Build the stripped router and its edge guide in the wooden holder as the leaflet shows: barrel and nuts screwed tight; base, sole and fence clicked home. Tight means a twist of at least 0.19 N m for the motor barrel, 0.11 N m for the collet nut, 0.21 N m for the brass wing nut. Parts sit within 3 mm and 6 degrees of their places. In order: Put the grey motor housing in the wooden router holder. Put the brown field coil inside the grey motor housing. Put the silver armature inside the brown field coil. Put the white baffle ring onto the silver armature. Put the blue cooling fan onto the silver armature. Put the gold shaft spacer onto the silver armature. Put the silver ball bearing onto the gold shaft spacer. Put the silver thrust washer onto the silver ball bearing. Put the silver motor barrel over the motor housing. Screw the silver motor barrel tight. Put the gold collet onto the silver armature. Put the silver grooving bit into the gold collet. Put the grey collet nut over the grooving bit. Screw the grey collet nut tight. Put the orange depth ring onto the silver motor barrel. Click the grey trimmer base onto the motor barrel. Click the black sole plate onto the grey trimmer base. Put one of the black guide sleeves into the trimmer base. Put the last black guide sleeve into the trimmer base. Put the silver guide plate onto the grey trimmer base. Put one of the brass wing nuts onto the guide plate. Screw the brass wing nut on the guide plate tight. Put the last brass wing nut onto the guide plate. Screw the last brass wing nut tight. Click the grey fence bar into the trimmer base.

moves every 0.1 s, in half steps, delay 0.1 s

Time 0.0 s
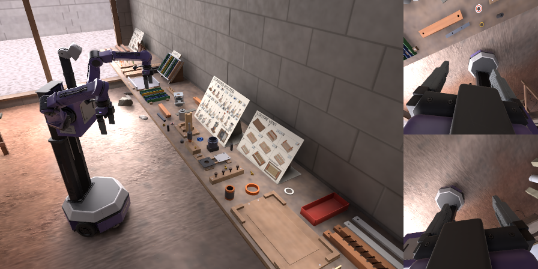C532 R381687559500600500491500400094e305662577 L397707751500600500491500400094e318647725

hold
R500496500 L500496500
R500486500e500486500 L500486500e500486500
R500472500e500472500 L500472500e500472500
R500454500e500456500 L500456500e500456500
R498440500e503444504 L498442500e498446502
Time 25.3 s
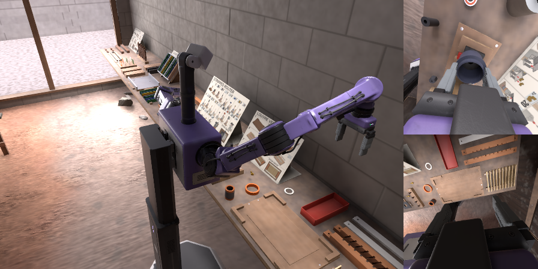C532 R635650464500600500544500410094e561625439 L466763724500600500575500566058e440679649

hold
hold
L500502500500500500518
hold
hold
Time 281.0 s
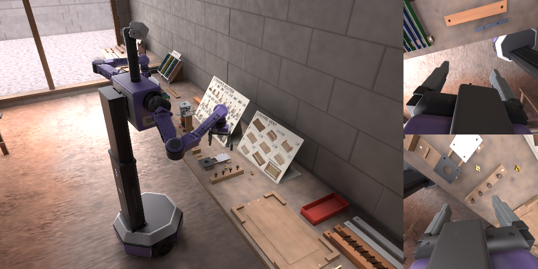C532 R523737595500600500599500489094e468702536 L385724787500600500507500400094e313666743

R432598574502432500500
R433598572502432500500
R437600567502436500500
R447606556502446500500
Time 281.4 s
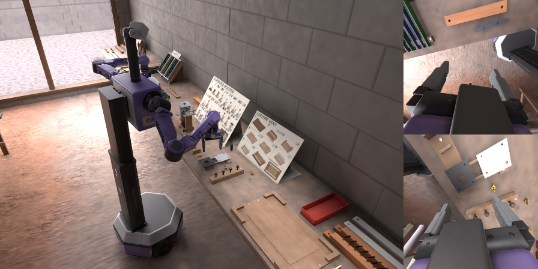C532 R512752606500600500597500526094e466705537 L385724787500600500507500400094e313666743

R459608542502460500500
R475596526502476500500
R488576514
R497548505
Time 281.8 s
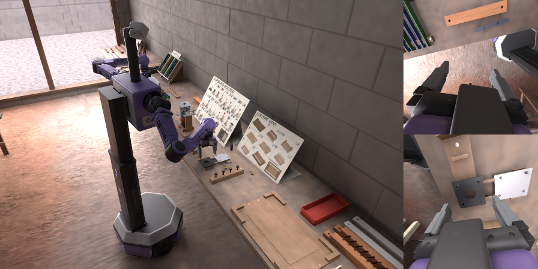C532 R506768613499600500589501546094e468707538 L385724787500600500507500400094e313666743

hold
hold
hold
hold
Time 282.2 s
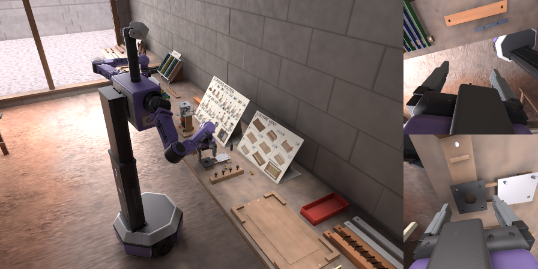C532 R506773613500600500588500547094e467709539 L385724787500600500507500400094e313666743

hold
R498516500
R498532500
R498544500
R500544500
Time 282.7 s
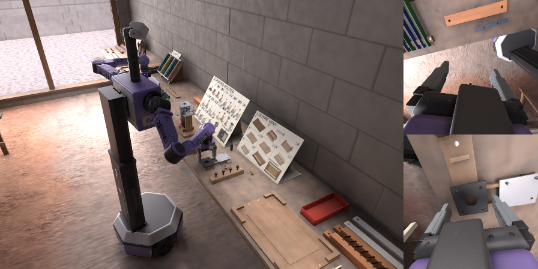C532 R506776613500600500588500547094e467710540 L385724787500600500507500400094e313666743

R500532500
hold
R500508500
hold
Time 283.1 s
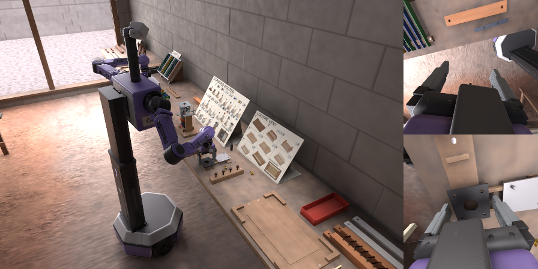C532 R506781613500600500588500547094e466712541 L385724787500600500507500400094e313666743

hold
hold
R500500500498500498460
R500500498498500498460
R500500500500498500460
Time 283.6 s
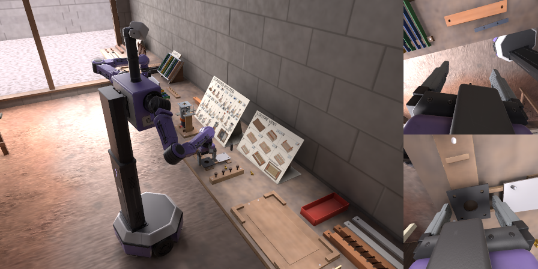C532 R506781613500600500588500547085e466713541 L385724787500600500507500400094e313666743

R500500500500500500490
R500500500500500500490
R500500500500500500490
hold
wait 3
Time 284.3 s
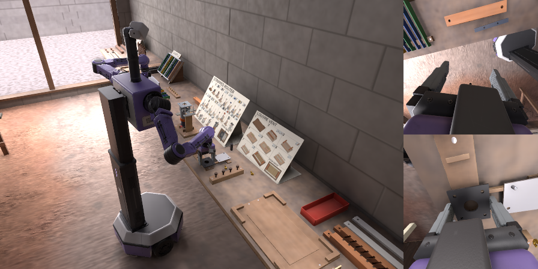C532 R506781613500600500588500547081e466712541 L385724787500600500507500400094e313666743

Re508490497
Re529466492
Re551440489
Re563422491
Re568414496
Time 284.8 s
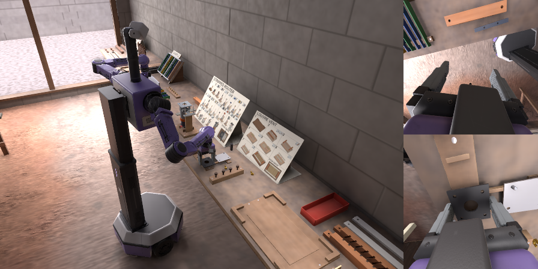C532 R506781613500600500588500547081e470708540 L385724787500600500507500400094e313666743

Re569410504
Re568410511
R502492500e560412514
R504474499500498498500e564390521
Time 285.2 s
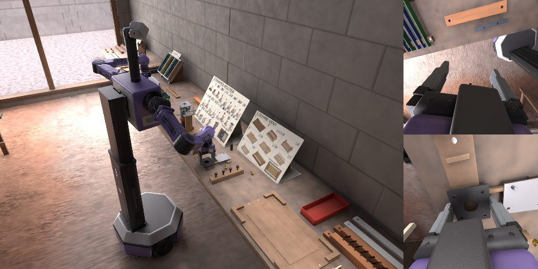C532 R506781613500600500588500547081e480695540 L385724787500600500507500400094e313666743

R505450509502490498500e572364538
R509432535503470492500e572360554
R511422563504448487500e563380562
R513420589506428483500e556404571
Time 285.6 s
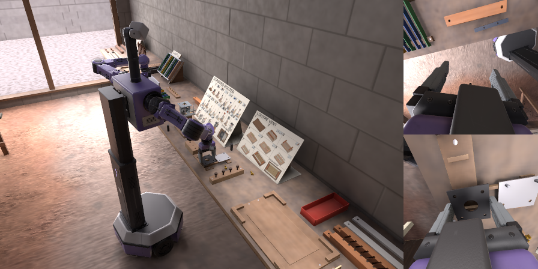C532 R507775614502600500586498551081e491676544 L385724787500600500507500400094e313666743

R512422601505416481500e549418574
R511424608503412479500e546422582
R507426610503410479500e539426587
R504428613501412482500
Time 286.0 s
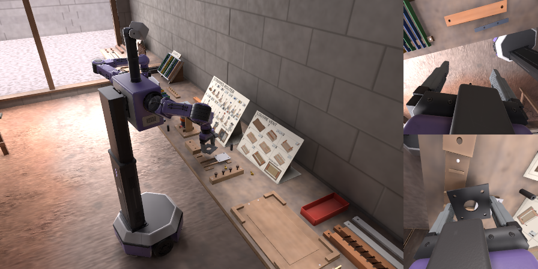C532 R509764627510599504562490578081e500661556 L385724787500600500507500400094e313666743

R498428615500410484500
R492428618498410484500
R486426619498410484500
R480424620496412486500
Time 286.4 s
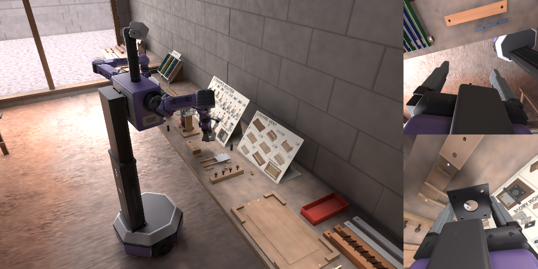C532 R509753644516598511517486598081e505650571 L385724787500600500507500400094e313666743

R475422621494412487500
R469420622492412489500
R461420623492410489500
R454422622491410491500
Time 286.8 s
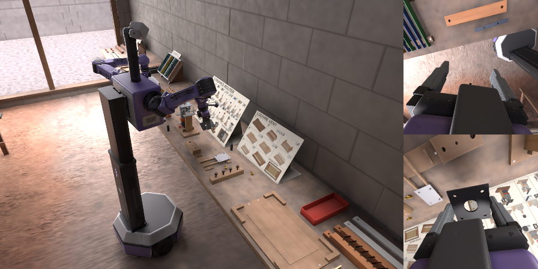C532 R506741663518597516468490594081e505641586 L385724787500600500507500400094e313666743

R448426620491410493500
R440432618489410493500
R434438616487410494500
R429448613485412494500
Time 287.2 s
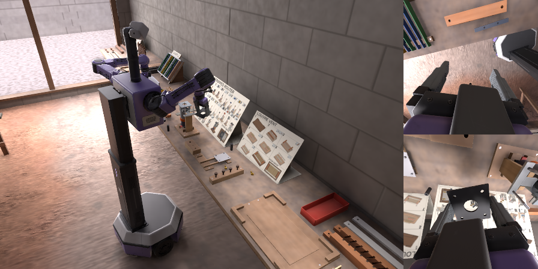C532 R499729682514597518427498568081e503635601 L385724787500600500507500400094e313666743

R423458612483412496500
R416470609484412498500
R412484605482412501500
R407498600480412501500
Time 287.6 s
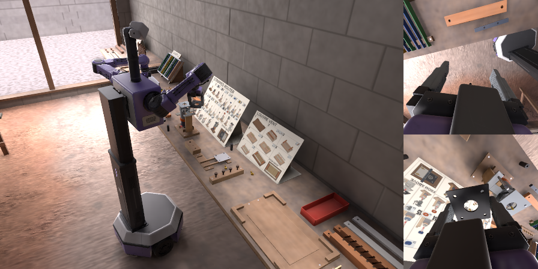C532 R488721700509598515404505526081e499634619 L385724787500600500507500400094e313666743

R404510594478412503500
R405522588478418505500
R418534574482428504500
R444544550488452504500
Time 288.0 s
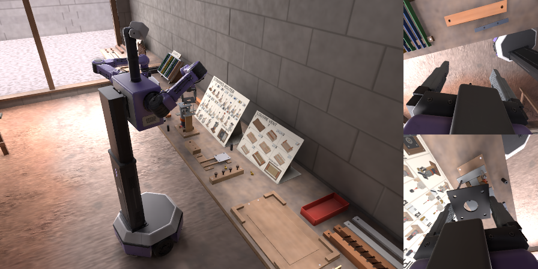C532 R472721718502600504404503473081e491640638 L385724787500600500507500400094e313666743

R471546524
R491534507
hold
hold
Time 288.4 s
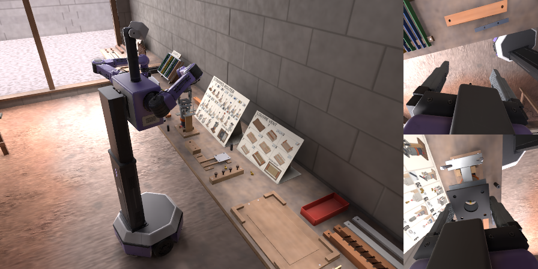C532 R465728724500600499412500453081e487646648 L385724788500600500507500400094e313666743

R502502500
hold
hold
hold
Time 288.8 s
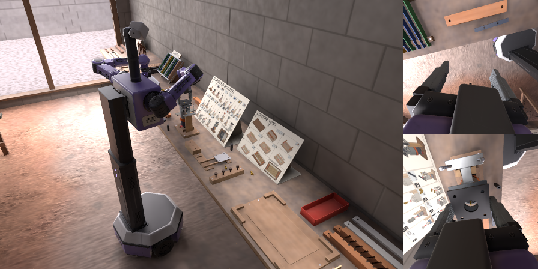C532 R465729724500600499412500453081e487646648 L385724788500600500507500400094e313666743

hold
R502498498
hold
hold
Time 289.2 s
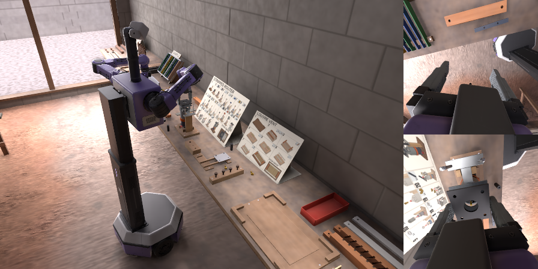C532 R465729724500600499412500453081e487646648 L385724787500600500507500400094e313666743

hold
R501504496
R501506494
R501508494
R499508496
R500508498
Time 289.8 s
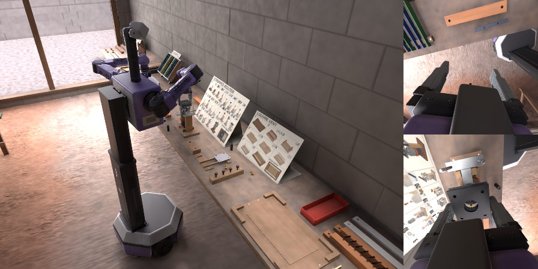C532 R465729723500600500412500453081e487646648 L385724787500600500507500400094e313666743

R500508500
R500506500
R500506500
hold
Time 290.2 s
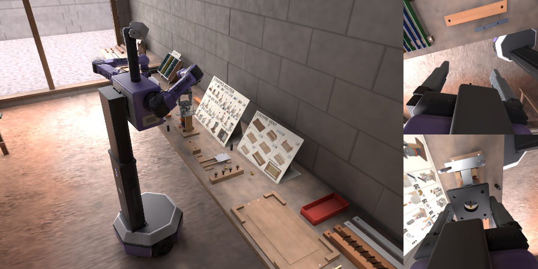C532 R465731723500600499412500453081e487647648 L385724788500600500507500400094e313666743

hold
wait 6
R498504500
R498508500
R500510500
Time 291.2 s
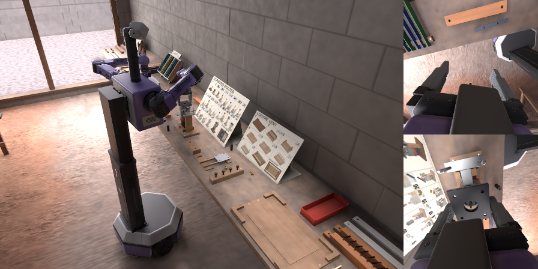C532 R465731723500600500412500453081e487647648 L385724787500600500507500400094e313666743

R500514498
R500516500
R500520500
R500522500
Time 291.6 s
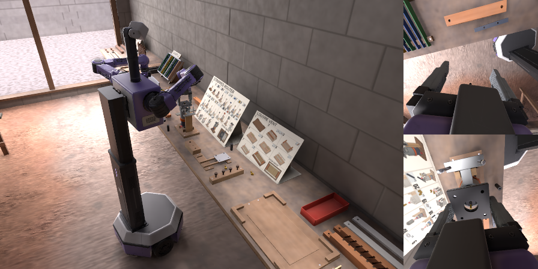C532 R465731723500600500412500453081e487647648 L385724787500600500507500400094e313666743

R500524498
hold
R500524500
hold
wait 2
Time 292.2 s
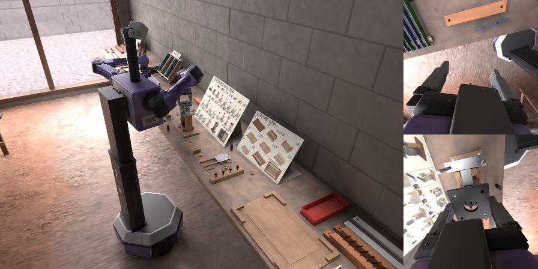C532 R465731723500600500412500453081e487648648 L385724787501600500507500400094e313666743

R500520500
R500516500
R500512500
R500508500
R500504500
R500500500
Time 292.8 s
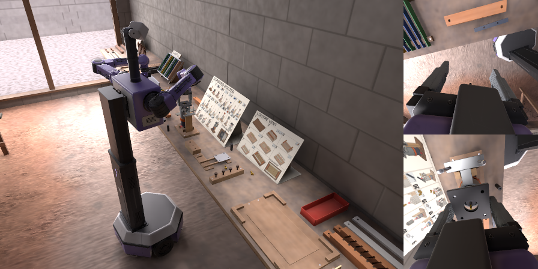C532 R465731723500600500412500453081e488648648 L385724787500600500507500400094e313666743

hold
hold
R498498498
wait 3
R500500500500500500513
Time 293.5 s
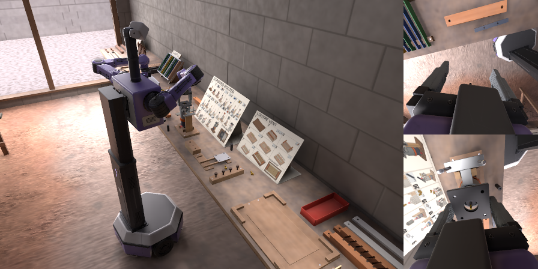C532 R465731723500600500412500453081e488647648 L385724788500600500507500400094e313666743

hold
R500500498
R500500498
hold
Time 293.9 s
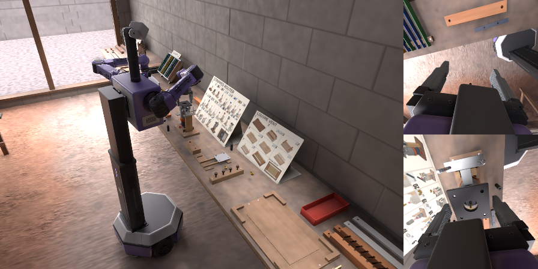C532 R465731723500600500412500453094e488647648 L385724787500600500507500400094e313666743

hold
R502480498 L500500500500500500460
R505458493500502500500 L500500500500500500460
R524442472500510500500 L500500500500500500460
R547440445500520500500 L500500498500500500480
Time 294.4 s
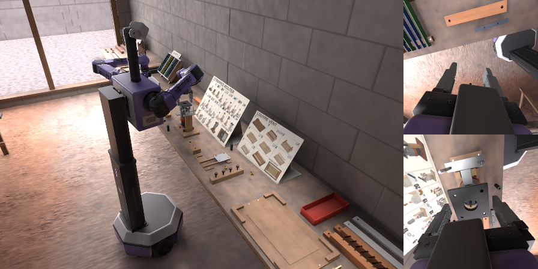C532 R465729723500600500411500453094e488646647 L385724788500600500507500400054e313666743

R571454417500530500500e544454413
R585472399500536500500e550460398
R591486386498540500500e551468388
R591496382498540502500e548478382 L504500497
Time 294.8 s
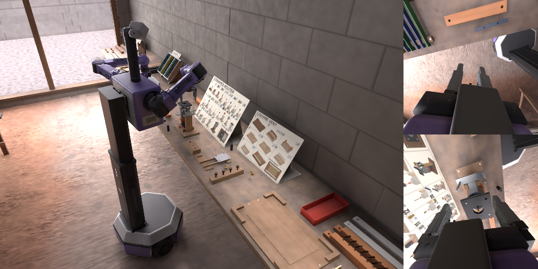C532 R472722715500600500407501463094e494639635 L385724788500600499507499400034e313666743

R588502379498540500500 L517508490500504500500
R586506377498540500500 L535516477500508500500
R583508373498542500500 L561530457500514500500
R581510372498542500500 L581540442500520500500
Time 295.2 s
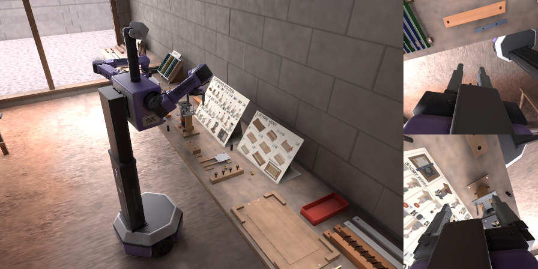C532 R488721694500600501401500487094e501636616 L387725786500600500505499400034e314666744

R577510370498542500500 L593548430500522500500
R575508370498540500500 L598552424500524500500
R570508369498540500500 L597554418500524500500
R568508365498542500500 L593554412500526498500
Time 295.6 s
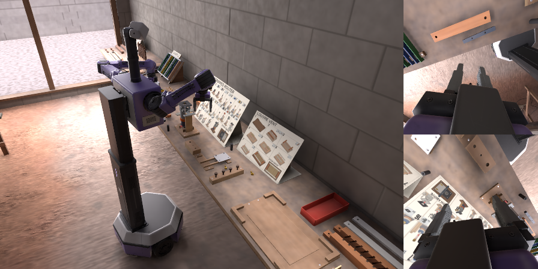C532 R501722674500600501400500509094e504637595 L400732776500600499494499400034e320670751

R564508364498542500500 L588556405500526498500
R561508362498542500500 L581556400500526498500
R559508360498542500500e464542370 L574556395500526500500
R555508359498542500500e455558369 L568558392502528500500
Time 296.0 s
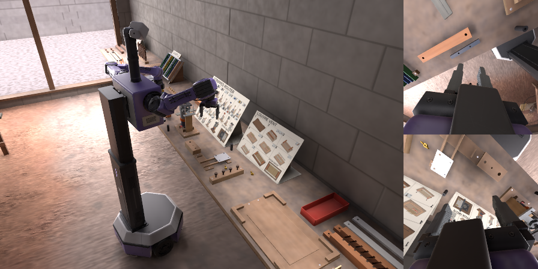C532 R510723656500600501404500529094e501641574 L413740764500600499482499402034e331675760

R551506360498542500500e453598367 L559558389502528498500
R547508360498542500500e451658368 L551560386500528498500
R540508369496538501500e452720392 L541556389500526498500e575556520
R534510382496536501500e450734428 L534552394500524498500
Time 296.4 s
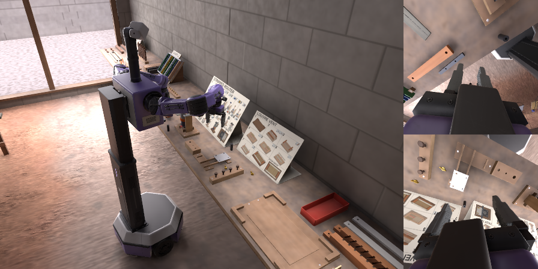C532 R520723631500600501415499552094e494656551 L424750745500600500466500406034e344682766

R529512387496536501500e439694454 L530550399500524498500
R527512375496542503500e424632460 L529552401500524500500
R529510361496546501500 L524552412500522500500
R531508350496548501500 L517550433500516500500
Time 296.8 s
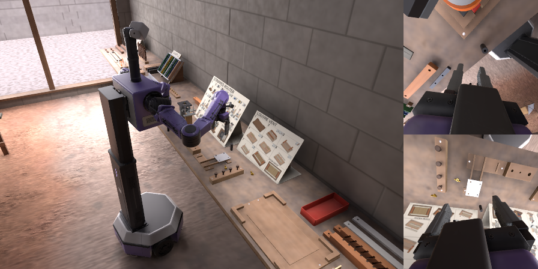C532 R526724613500600502426499567094e485689541 L429759728500600500453500412034e356691768

R530508356496544501500 L510540456
R525506377496536501500 L505526479
R518504411496528501500
R511502448
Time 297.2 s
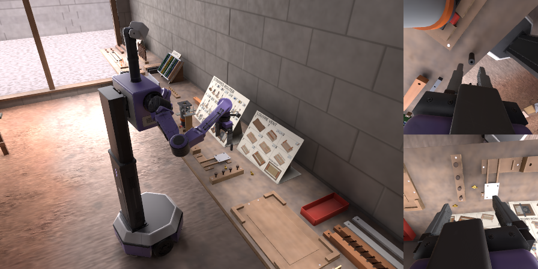C532 R530726591500600502444498583094e472697536 L432765719500600500447500415034e363697767

hold
hold
L500500500
R500500498498500500500
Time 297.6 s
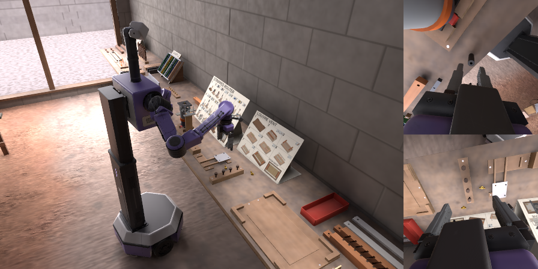C532 R531726585500600501450499587094e469698535 L432766719500600500447500415034e364698767

R500500498
hold
L500508500
L502522498
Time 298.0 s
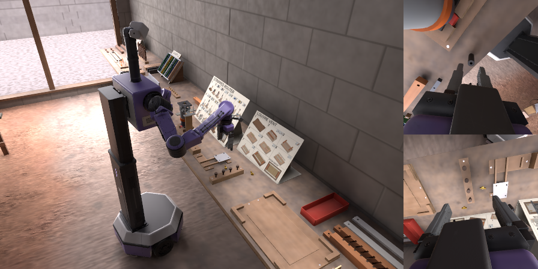C532 R531726585500600500450500587094e469697535 L432766719500600500447500415034e364698767

L502542498
L502560498
L502566498
L502562498e503528490
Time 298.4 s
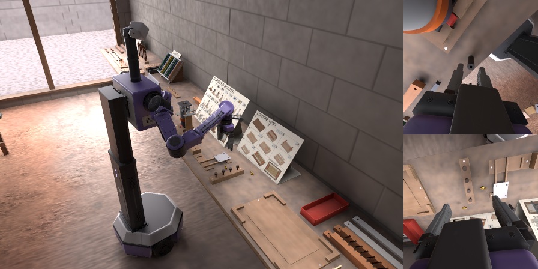C532 R531726584500600500450500587094e469697535 L432770719500600500447500415034e364700766

L500546500
L500528500
hold
hold
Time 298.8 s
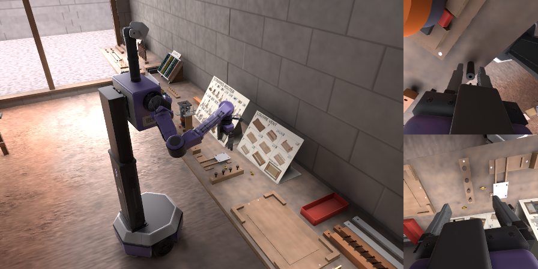C532 R531726585500600500450500587094e469697535 L432780719500600500447500415034e365703765

hold
hold
L500500500500500500466
hold
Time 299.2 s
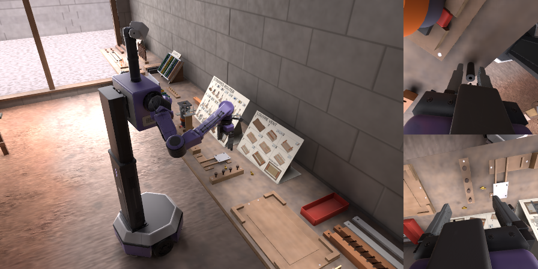C532 R531726585500600500450500587094e469697535 L432780719500600500447500415029e365704765

hold
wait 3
L500476500
L500452500
L502420500
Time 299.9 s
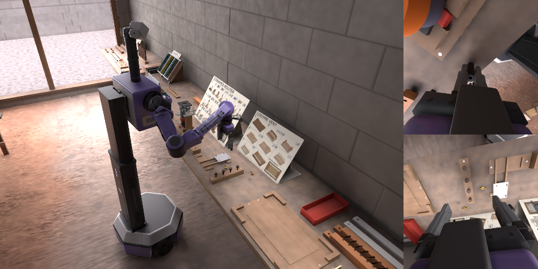C532 R531726585500600500450500587094e469697535 L432779719500600500447500415017e365703765

L504398501e498462514
L510380503e504458516
L515370504e508454517
L525362505e525448517
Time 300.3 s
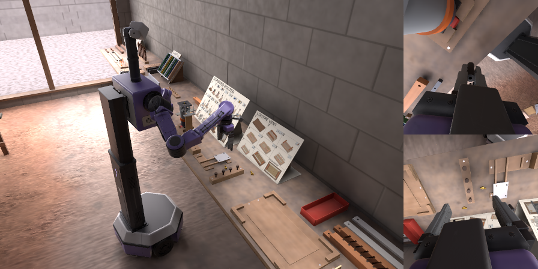C532 R531726585500600500450500587094e469697535 L433763719501600500447500415017e365698767

L535358503e542446514
L550358493
L564364479
L578374463
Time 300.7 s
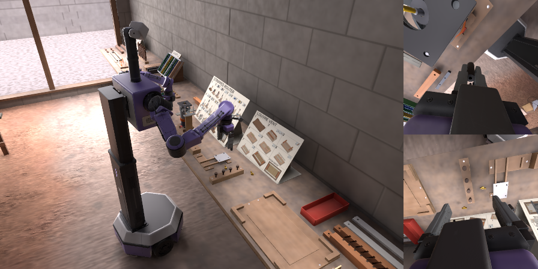C532 R531726585500600500450500587094e469697535 L439741719500600500447500415017e370689769

L590384449e626438488
L595392440e630440476
Re500498500 L598400436e626440464
L596416436500500498500e615446458
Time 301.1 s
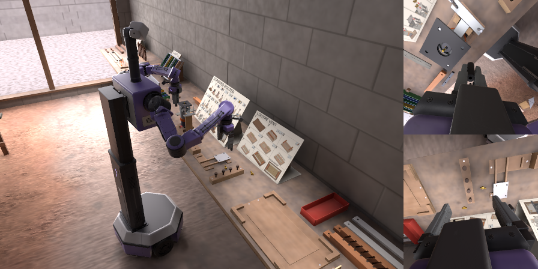C532 R532726585500600500450500587094e469697535 L453723712499600500447500415017e388680768

L590442439e603458453
L565482457e568488466
L539518474
L515528490
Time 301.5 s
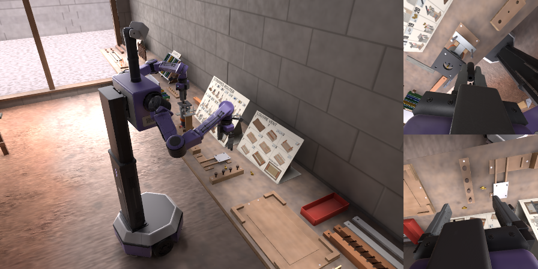C532 R532726584500600500450500587094e469697535 L466714703500600500447500415017e405672761

L504522497
hold
hold
hold
